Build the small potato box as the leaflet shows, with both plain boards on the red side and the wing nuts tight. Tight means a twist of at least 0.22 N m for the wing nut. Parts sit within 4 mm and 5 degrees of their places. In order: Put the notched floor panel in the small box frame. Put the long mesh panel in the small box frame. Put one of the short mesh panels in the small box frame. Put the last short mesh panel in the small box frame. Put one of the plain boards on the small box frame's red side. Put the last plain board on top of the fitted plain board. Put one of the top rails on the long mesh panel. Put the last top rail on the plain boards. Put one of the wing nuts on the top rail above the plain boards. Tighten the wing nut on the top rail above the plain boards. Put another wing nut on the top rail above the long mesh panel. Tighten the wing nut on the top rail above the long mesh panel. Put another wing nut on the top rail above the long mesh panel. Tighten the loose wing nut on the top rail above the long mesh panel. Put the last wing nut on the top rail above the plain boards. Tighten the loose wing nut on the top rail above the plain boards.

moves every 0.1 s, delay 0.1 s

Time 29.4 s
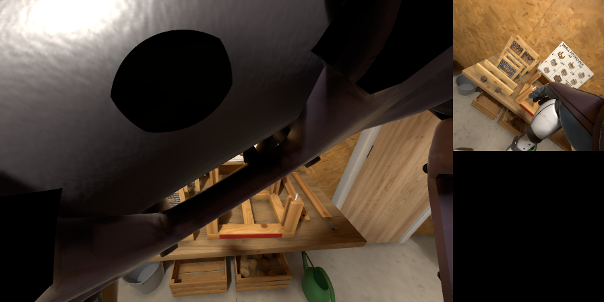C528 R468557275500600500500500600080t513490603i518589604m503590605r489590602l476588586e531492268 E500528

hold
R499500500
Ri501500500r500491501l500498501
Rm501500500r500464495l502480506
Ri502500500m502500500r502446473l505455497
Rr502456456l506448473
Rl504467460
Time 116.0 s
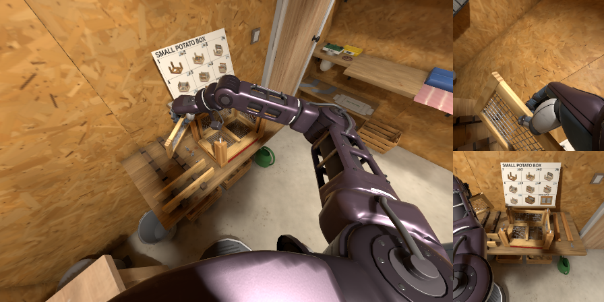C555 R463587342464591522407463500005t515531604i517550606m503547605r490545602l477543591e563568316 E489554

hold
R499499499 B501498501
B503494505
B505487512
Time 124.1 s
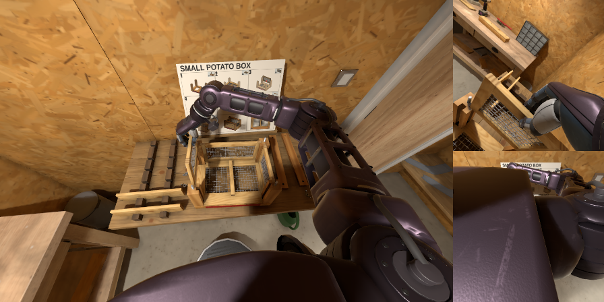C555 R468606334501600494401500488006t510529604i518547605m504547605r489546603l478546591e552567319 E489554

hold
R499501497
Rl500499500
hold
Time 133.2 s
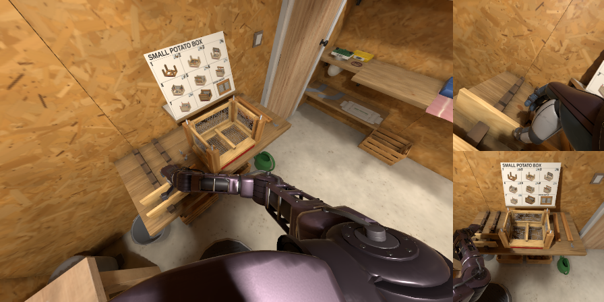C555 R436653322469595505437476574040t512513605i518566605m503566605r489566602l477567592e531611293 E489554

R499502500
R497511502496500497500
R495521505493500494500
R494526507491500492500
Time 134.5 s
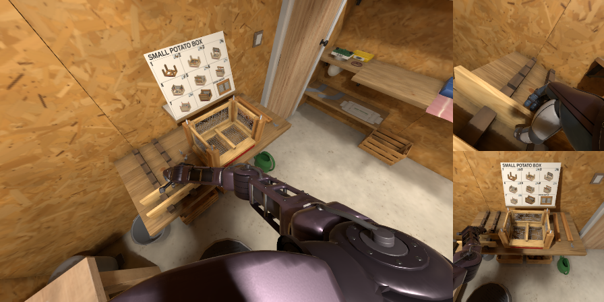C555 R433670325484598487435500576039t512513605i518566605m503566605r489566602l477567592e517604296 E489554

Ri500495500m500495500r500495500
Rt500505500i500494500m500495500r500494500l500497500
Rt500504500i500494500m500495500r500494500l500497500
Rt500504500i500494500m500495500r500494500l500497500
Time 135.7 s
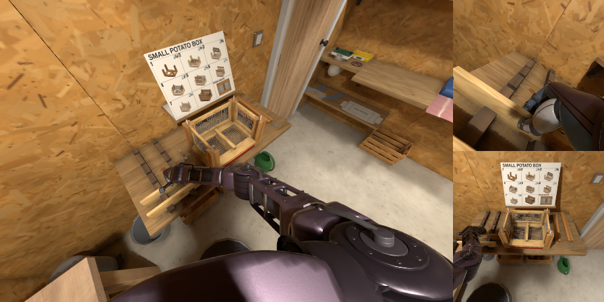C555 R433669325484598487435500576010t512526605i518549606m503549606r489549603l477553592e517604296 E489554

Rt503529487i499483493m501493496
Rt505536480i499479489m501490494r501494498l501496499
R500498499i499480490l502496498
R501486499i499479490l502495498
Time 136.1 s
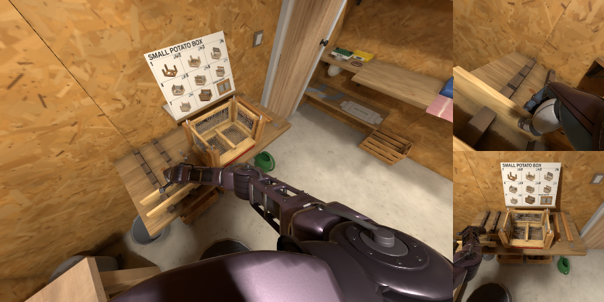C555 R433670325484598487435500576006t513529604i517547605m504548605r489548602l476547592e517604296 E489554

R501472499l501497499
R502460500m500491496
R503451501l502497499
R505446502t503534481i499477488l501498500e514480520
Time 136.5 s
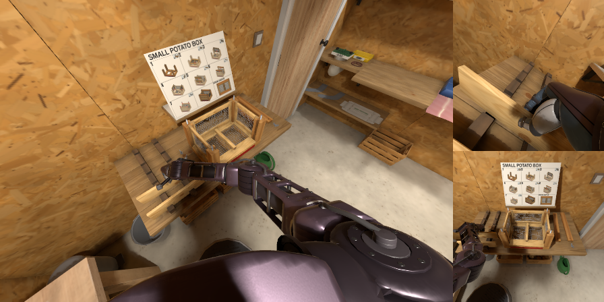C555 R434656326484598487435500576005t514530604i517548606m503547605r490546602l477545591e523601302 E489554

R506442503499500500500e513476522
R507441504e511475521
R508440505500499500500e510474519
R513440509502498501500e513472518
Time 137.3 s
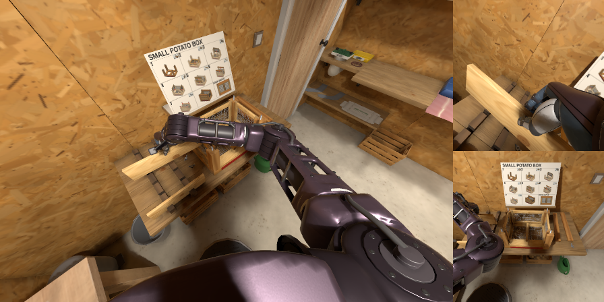C555 R449608337481598495428489568005t515530604i518549606m503547605r490545602l477543591e542579317 E489554

R546487534514487506500
R547494534514488507500
R548497534514489507500t500533482r500498499l502499500
R550499531513492507500e547489486
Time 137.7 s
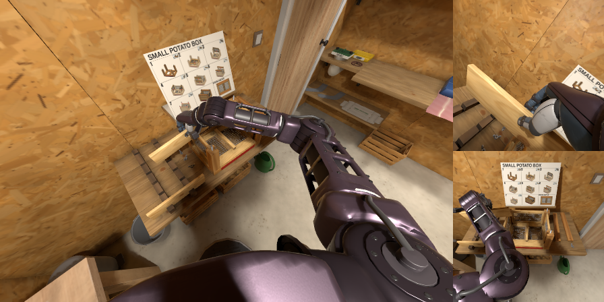C555 R469605352470595512419469550005t515530604i518549606m503547605r490545602l477543591e564576313 E489554

R552501528511495508500e544490483
R553503524508499509500
R555505521506503510500
R557507518504506511500t499533482l501498499
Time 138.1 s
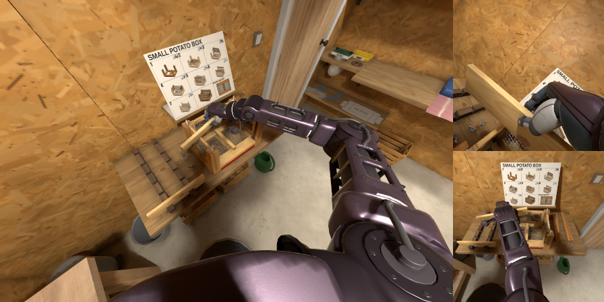C555 R490606363459589522422454542005t515530604i518549606m503547605r489545602l478543592e581574305 E489554

R557508515502509511500
R550509512501509510500
R542510509501508509500
R526514505501505506500
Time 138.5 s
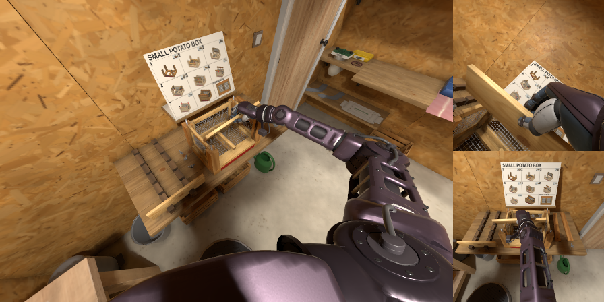C555 R515610371448580531438440551005t514530604i518549606m503547605r489545602l478543592e590582293 E489554

R511516502
R502510500t498533482
R499503499
hold
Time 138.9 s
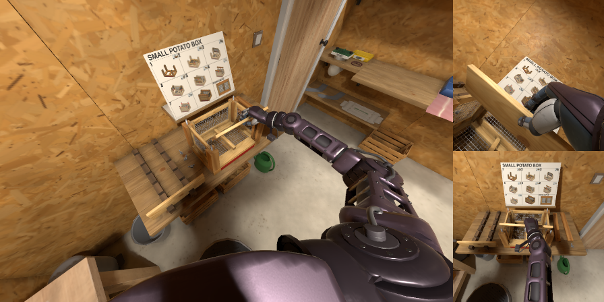C555 R519615372447578532440438551005t514530604i518549606m503547605r489545602l478543592e589587290 E489554

hold
hold
hold
R498499499
R498498499
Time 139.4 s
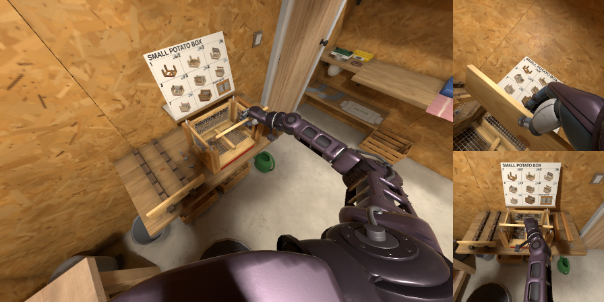C555 R518615372447578532440438551005t514530604i518549606m503547605r489545602l478543592e589587290 E489554

Rt498533482r500499500
hold
hold
R499507499501499501500
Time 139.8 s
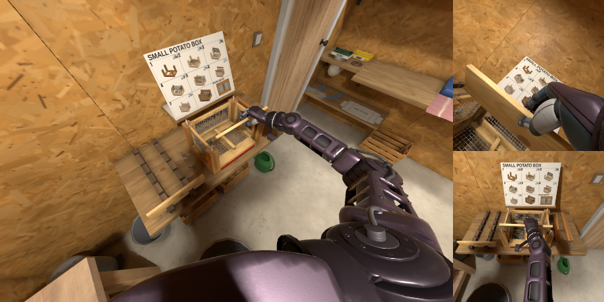C555 R518614372447578532440438551005t513530604i518549606m503547605r489546602l477544592e589587290 E489554

R499515499501497502500
R499517500501496501500
R499513500501496500500
R499507499t497533482r501497499
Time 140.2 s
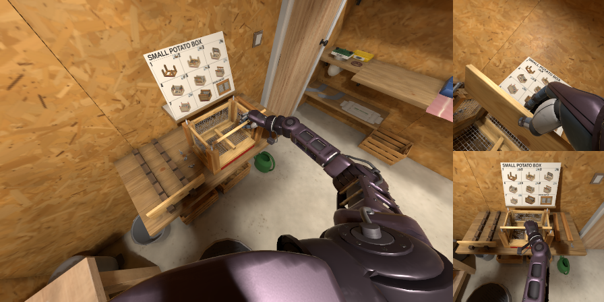C555 R518621372444577530439437547005t513530604i518548606m503547605r489546602l477544592e585594290 E489554

hold
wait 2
R499499499
R499500499
R501502497500500501500
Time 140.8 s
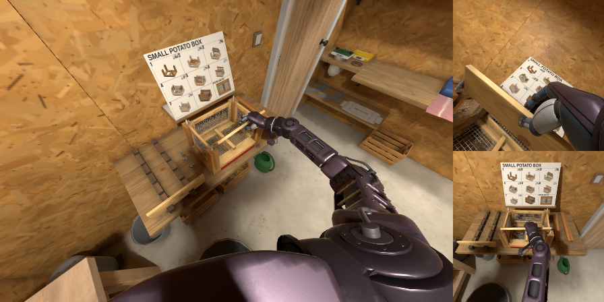C555 R518622372444577530438437547005t513529604i518548606m503547605r490546602l477544592e584594290 E489554

R502504495
R503504495
R502503495
R500502495
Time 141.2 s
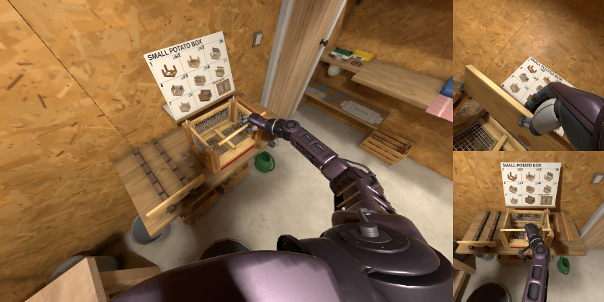C555 R520624371443577530439436547005t513529604i518548606m503547605r490546602l477544592e584596288 E489554

R499501495500501500500
R500501495i498476488r500498500
R501501496499502501500
R502501496
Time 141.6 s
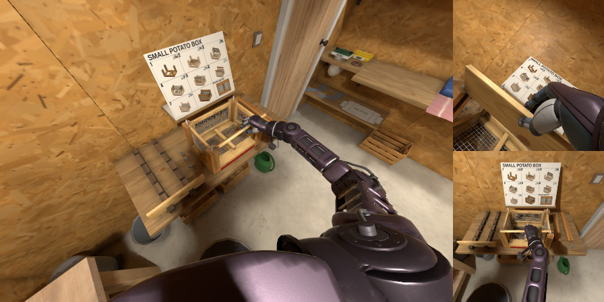C555 R520625369443576530440436549005t513529604i518548606m503547605r489546603l477544592e586596286 E489554

R501501497498501500500
R495498502493500495500r500497499l502497499e506480514
R491496508487500489500e505464528
R491496509484500487500e499464530
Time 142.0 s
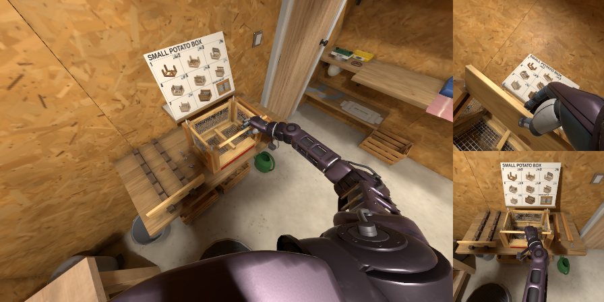C555 R519625370447581525438443554006t512529604i518548606m503547605r489546603l477543592e587588292 E489554

R492495508484500487500
R493496507486500487500
R493497507487500488500
R494499507487500489500
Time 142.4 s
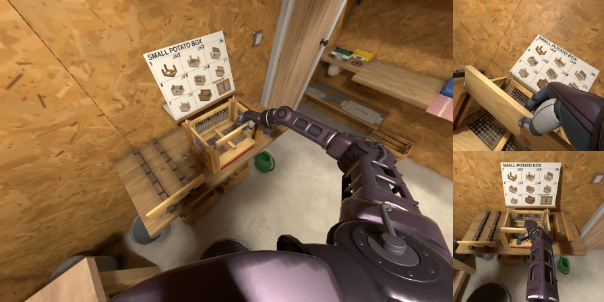C555 R517624373466594502429473565006t512529604i518548606m503547605r489545603l478543592e582577303 E489554

R493502507488500490500
R494503505491500492500
R495504503494500494500
R496504501497500497500
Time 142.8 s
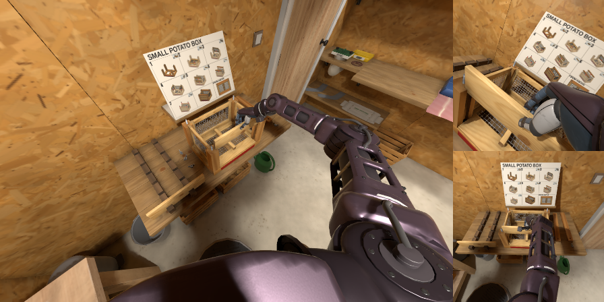C555 R515626376478597488427491567006t512529604i518548606m503547605r489545603l477543592e574574309 E489554

R498504500
R499503499
hold
hold
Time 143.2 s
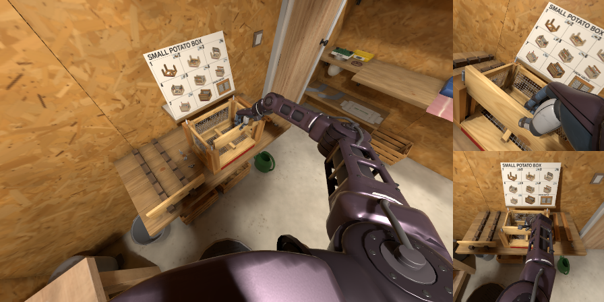C555 R515628376478597487427493567006t512529604i518548606m503547605r489545603l477543592e573575310 E489554

Rt497533483m501493497r501497499l501497499
R499501499
R499511499
R499523499
R498531499499500500500
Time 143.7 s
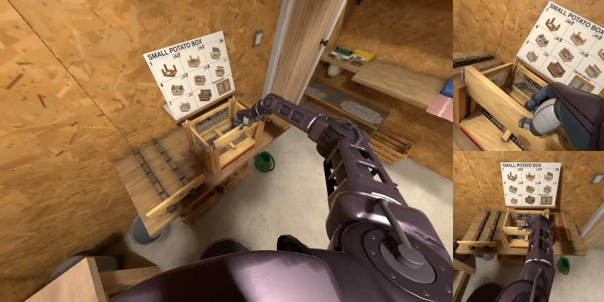C555 R515633376478597487426492567006t512528605i518548606m503547605r489545603l477543592e571578310 E489554

R499533498499500499500
R499534498
R499534499
R499533499t499534482l501497499
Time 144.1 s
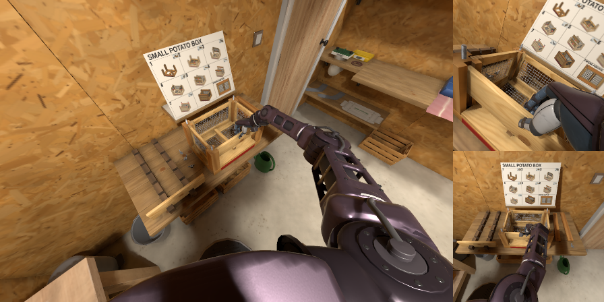C555 R515646376479597486426494567006t511528605i518548606m503547605r489545603l477543592e563586309 E489554

R498530499500500499500
R498523498
R499514498
R500506499
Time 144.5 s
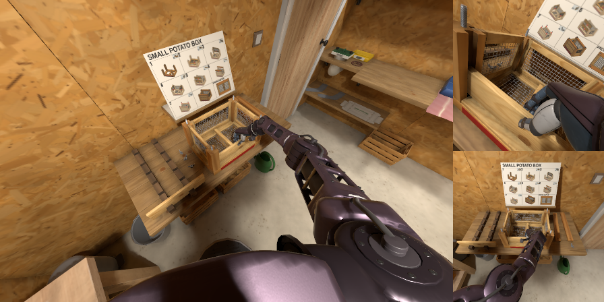C555 R515658376479597485426494568006t511528605i518548606m503547605r489545603l476542592e554591309 E489554

R500501499
hold
hold
Rt499526488i498482492m501496498r500498499l502498499
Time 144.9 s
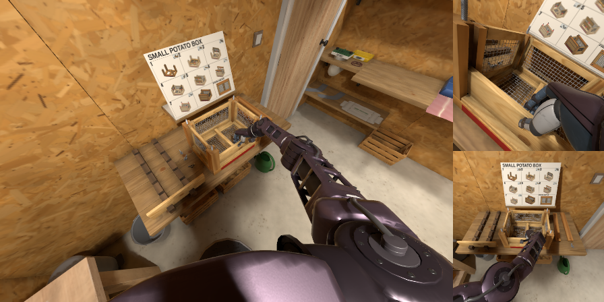C555 R515659376479597486426494568006t512528605i518548606m503547605r489545603l477542592e553591310 E489554

Rt499509497i500494498m500498499r500499500l501499500
Rt500499500i499501500m500501500r500501500l500501500
Rt499497500i497503500m499504500r500504500l498504500
Rt499496500i499505500m500506500r500504500l498506501
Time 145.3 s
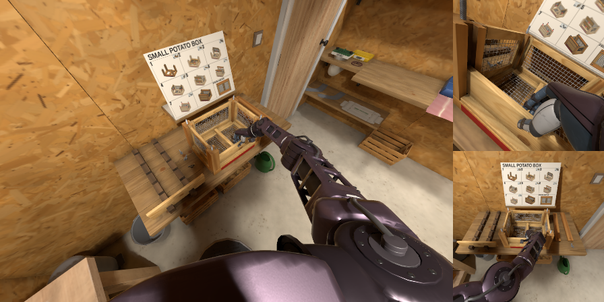C555 R515659376480597486426494568010t513526605i518549606m503548605r489546603l477543592e553591309 E489554

Rt499486499i500516499m500516500r500518500l500523500
Rt500488499i499516498r501514499l500520500
Rt501493500i499510499l501514499
Rr500505499l501505499
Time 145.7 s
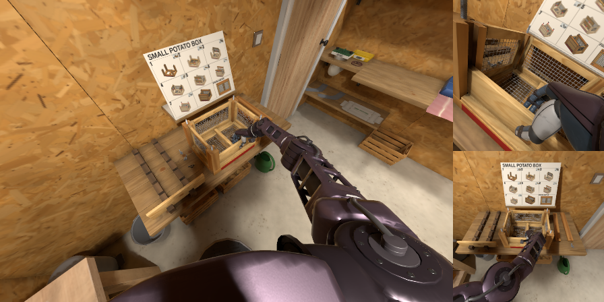C555 R515659376480597486426494568037t512514604i518565605m503563605r490561602l476564592e553591309 E489554

hold
Ri500499500
hold
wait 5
R500484499t500498499i500502500m500502500r500502500l500502500
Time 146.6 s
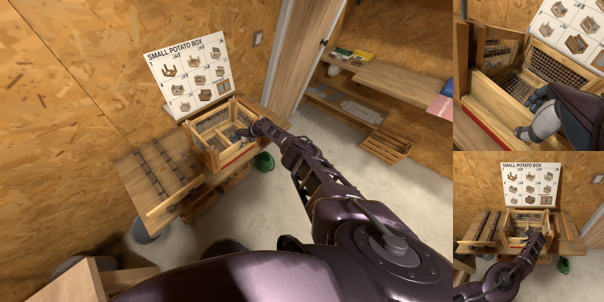C555 R515659376480597486426495568036t513515605i517564605m503564605r489564602l477566592e553591309 E489554

R500468499e531483501
R500460498t500499500
R499456497
R497454496500501500500
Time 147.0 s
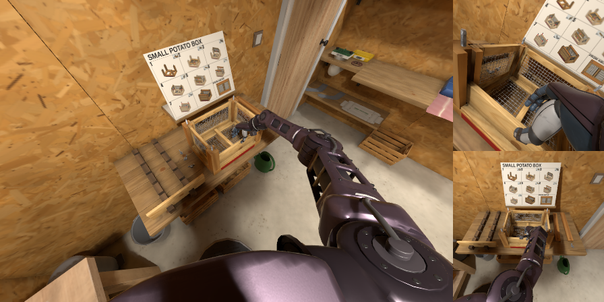C555 R515644376480597486427494568040t513513604i517566605m503566605r489566602l477568592e566583310 E489554

R493453494502502500500
R482456484505506498500
R471461473508509497500
R464467465510511498500
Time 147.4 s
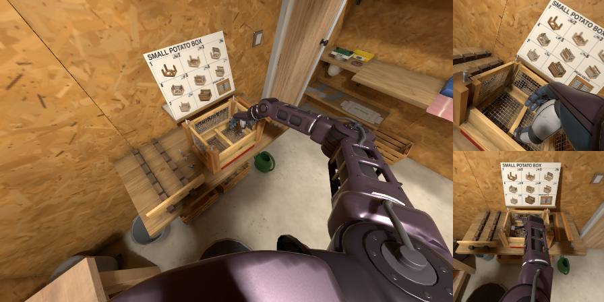C555 R506623368483598498434490574040t513513605i517566605m503566605r489566602l477568592e577571309 E489554

R462474464511511498500
R458480462511511498500
R455486460510511499500
R455496459508508500500
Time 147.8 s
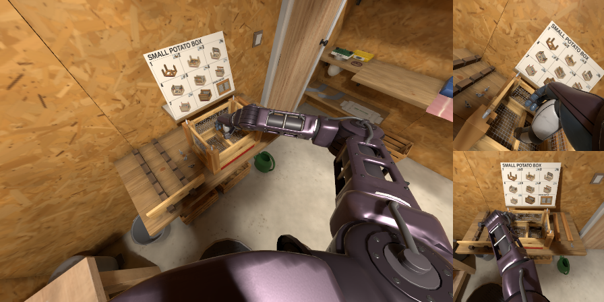C555 R491616355486598514445481581040t513513605i517566605m503566605r489566602l477568592e574574309 E489554

R455508457505504502500e469525505
R458521457502500503500e470527501
R463530459499496504500
R466535461497494504500
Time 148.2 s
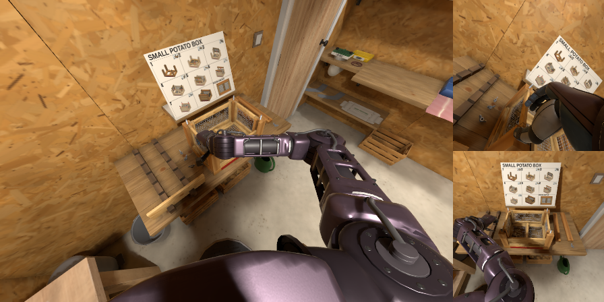C555 R472626335481597517446475581040t513513605i517566605m503566605r489566602l477568592e562586310 E489554

R467537462496494504500
R466539461496494505500
R466537462497493505500e477528484
R469536464497494504500e478524485
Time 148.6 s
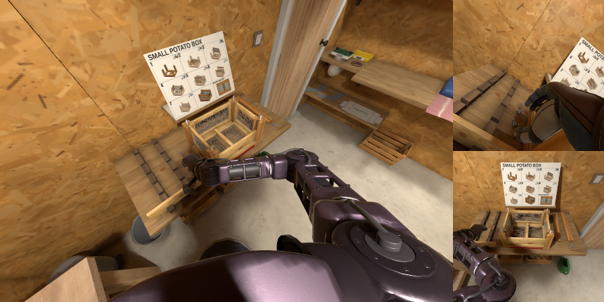C555 R458641320474596510441476577040t513513605i517566605m503566605r489566602l477568592e551600303 E489554

R473532468497495504500
R478525474497496504500
R484517482498497502500
R491510490499498501500
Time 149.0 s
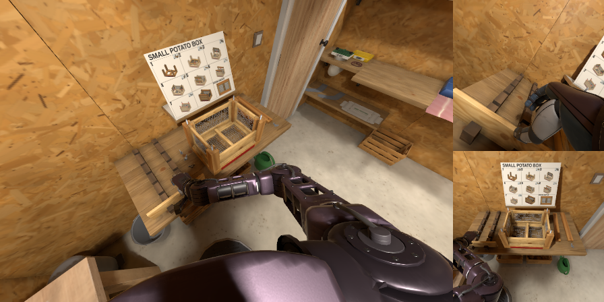C555 R449652309469595505437476574040t513513605i517566605m503566605r489566602l477568592e544608297 E489554

R496504496
hold
hold
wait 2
R500500500
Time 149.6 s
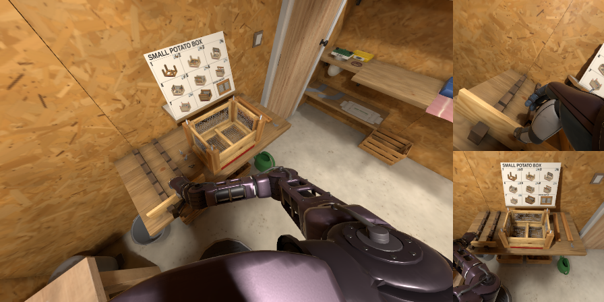C555 R448653308469595504437476574040t513513605i517566605m503566605r489566602l477568592e543608297 E489554

hold
R499500500
R499500500
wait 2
R498507501498500498500
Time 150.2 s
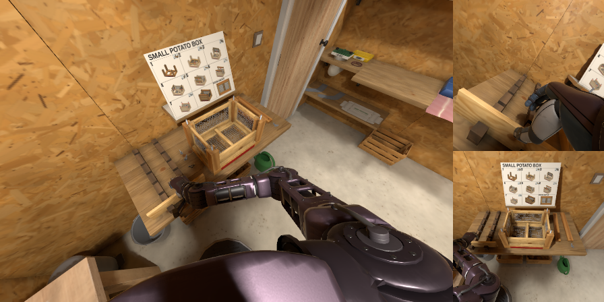C555 R448653308469595504437476574040t513513605i517566605m503566605r489566602l477568592e544608297 E489554

R496518504495500495500
R493525506492500493500
R493528506491500492500e480494506
R494526505492500492500
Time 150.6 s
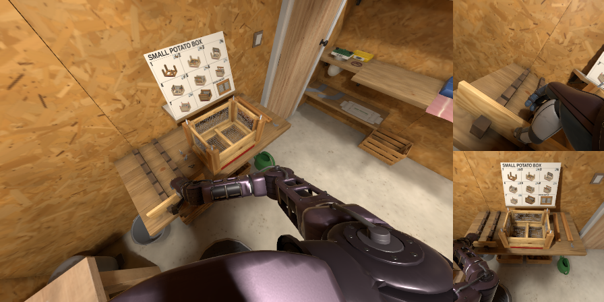C555 R446662310476597495435488575040t513513605i517566605m503566605r489566602l477568592e537607298 E489554

R495520505493500494500
R497512503495500496500
R499505501
hold
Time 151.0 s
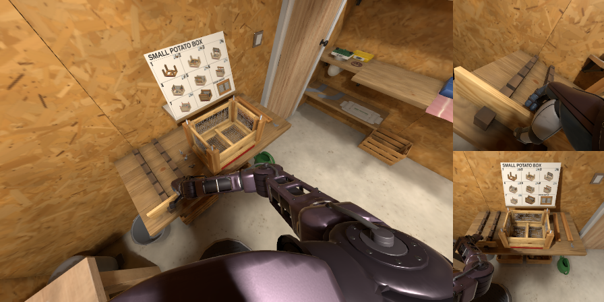C555 R445669312484598486435500576040t513513605i517566605m503566605r489566602l477568592e532606299 E489554

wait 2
R499500499
hold
R499501498
hold
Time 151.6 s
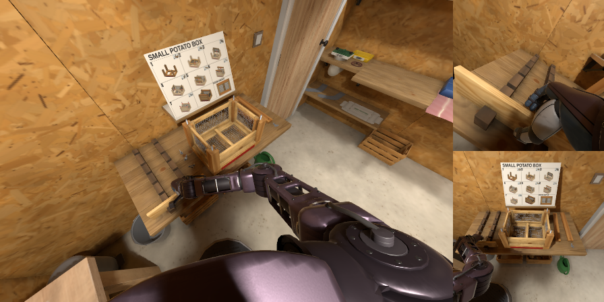C555 R445670312484598487435500576040t513513605i517566605m503566605r489566602l477568592e532606299 E489554

hold
Rt500502500i500499500m500499500r500499500l500499500
Rt500505500i500495500m500495500r500495500l500495500
Rt500505500
Rt500505500i500496500m500495500r500495500l500495500
Rt500504500i500496500m500495500r500495500l500495500
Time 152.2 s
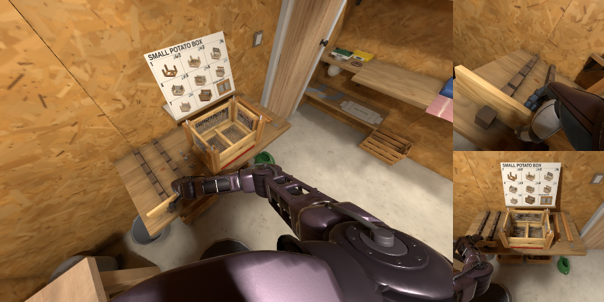C555 R445670312484598487435500576031t513518605i517561605m503561605r489562602l477563592e532606299 E489554

Rt500504500i500496500m500496500r500495500l500495500
Rt500504500i500496500m500495500r500495500l500495500
Rt500505500i500496500m500496500r500495500l500495500
Rt500505500i500496500m500496500r500495500l500495500
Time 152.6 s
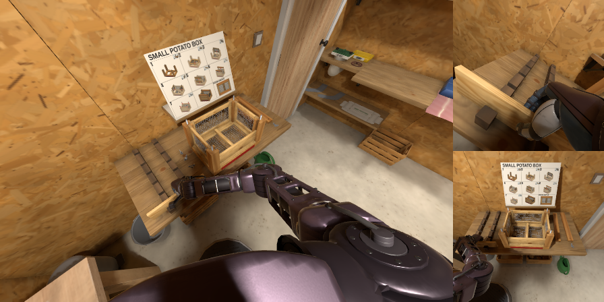C555 R445670312484598487435500576020t513523605i517556605m503555605r489555602l477557592e532606299 E489554

Rt500504500i500496500m500495500r500495500l500495500
Rt500505500i500496500r500495500l500495500
Rt500505500i500496500m500495500r500495500l500495500
Rt500505500i500496500m500495500r500501500l500495500
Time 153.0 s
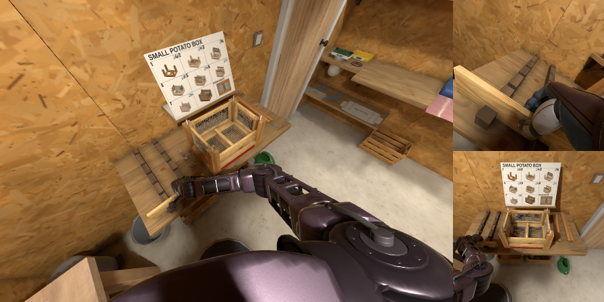C555 R445670312484598487435500576010t513528605i517551605m503551605r489550603l477551592e532606299 E489554

Rt500500499i500496500m501500500l500495500
Rt500500499i500495500m500501499l500499500
Rt501512497i500497499m500496499r500498499l500499500
Rt502526490i500490495m500492497l501498499
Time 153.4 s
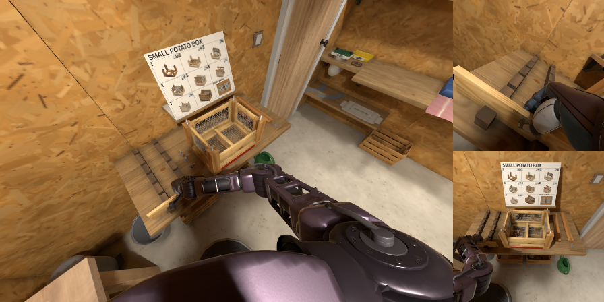C555 R445670312484598487435500576010t513527605i517549606m504551605r489552602l477549592e532606299 E489554

Rt504536482i499484492m501489496r501496499
Rt505536480i499482492m501489495r501496499l501497499
R499491500500500500500
R500476500
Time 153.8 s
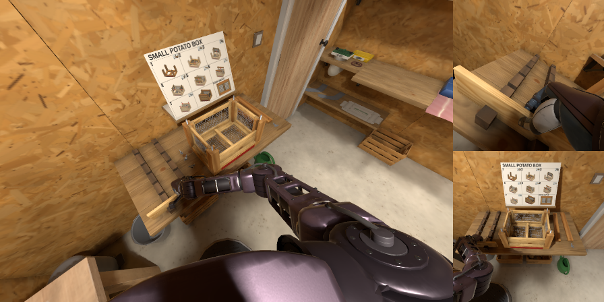C555 R445669312484598487434500576006t513531605i516549605m504550606r490550602l477549592e532606299 E489554

R501462501m500488494r500496498
R502453502i501482491e507480519
R503446503e507474522
R504440504t501531482i501477489r500499500e508471522
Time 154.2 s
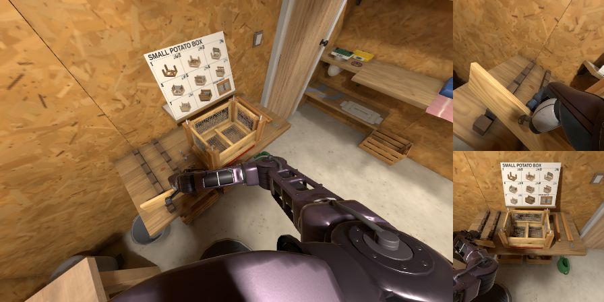C555 R446649313484598487435499576004t516534604i514552606m503549605r490547600l478546591e536598307 E489554

R506437506e508469521
R506436507t498528484e507467520
R509440511501499500500t498529483r500498500e509466518
R513442518502498501500
